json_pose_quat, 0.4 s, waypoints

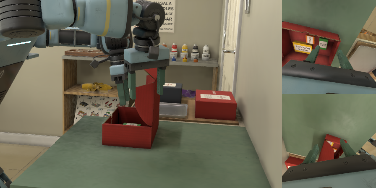R 615 -181 980, 1 17 -99, -85 -52 -10, 70. L 514 66 900, 17 -1 -98, 1 100 -1, 60. Base. Camera 734 -1217 1192, -13 97 -20, 99 14 4
{"right": {"position": [0.615, -0.181, 0.980], "rotation": [0.078, -0.871, 0.484, 0.036], "gripper": 0.070}, "left": {"position": [0.514, 0.066, 0.900], "rotation": [0.087, 0.006, 0.996, -0.005], "gripper": 0.060}, "base": [0.000, 0.000, 0.000]}

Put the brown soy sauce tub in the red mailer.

{"left": {"position": [0.516, 0.223, 0.889], "rotation": [0.084, 0.032, 0.996, -0.004]}}
